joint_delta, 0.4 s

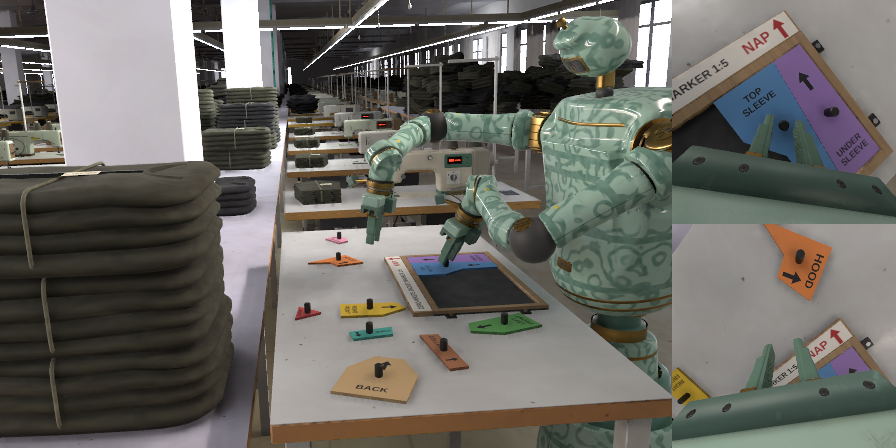R joints 104 41 -105 94 -123 92 61, 551 -242 88, 13 -8 -99, -58 -81 -1, 28. L joints 64 -8 -84 96 68 -97 -109, 366 -199 32, 26 -40 -88, -83 -56 0, 28. Torso joints 309. Base. Camera 924 1279 491, -17 -96 -23, -98 19 -3

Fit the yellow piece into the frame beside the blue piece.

R500500500499500500500500 L548530534551592430547500 B500500500
